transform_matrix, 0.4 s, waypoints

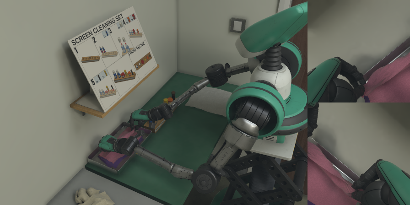R 612 144 68, 39 5 -92, 91 12 40, 0, tips 15 40 125, 24 47 125, 6 47 126, -10 43 56, -22 41 51. L 635 333 67, 40 -7 -91, -90 14 -41, 0, tips 16 -46 122, 24 -57 125, 6 -55 123, -10 -43 56, -22 -42 51. Base. Camera -90 1070 1029, 43 -70 -57, -87 -49 -5
right matrix: -0.126 0.911 0.393 0.612 0.992 0.115 0.050 0.144 0.001 0.397 -0.918 0.068; gripper: 0.000; thumb: 0.015 0.040 0.125; index: 0.024 0.047 0.125; middle: 0.006 0.047 0.126; ring: -0.010 0.043 0.056; little: -0.022 0.041 0.051
left matrix: -0.156 -0.902 0.402 0.635 -0.988 0.140 -0.068 0.333 0.006 -0.408 -0.913 0.067; gripper: 0.000; thumb: 0.016 -0.046 0.122; index: 0.024 -0.057 0.125; middle: 0.006 -0.055 0.123; ring: -0.010 -0.043 0.056; little: -0.022 -0.042 0.051
base: 0.000 0.000 0.000

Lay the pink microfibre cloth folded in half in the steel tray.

right matrix: -0.125 0.918 0.376 0.605 0.992 0.116 0.048 0.145 0.000 0.379 -0.925 0.061; thumb: 0.018 0.065 0.115; index: 0.020 0.037 0.120; middle: 0.004 0.038 0.119; little: -0.021 0.041 0.052
left matrix: -0.156 -0.912 0.380 0.629 -0.988 0.142 -0.065 0.334 0.005 -0.386 -0.923 0.063; thumb: 0.017 -0.058 0.116; index: 0.021 -0.048 0.122; middle: 0.005 -0.049 0.121; ring: -0.011 -0.043 0.056; little: -0.021 -0.041 0.051
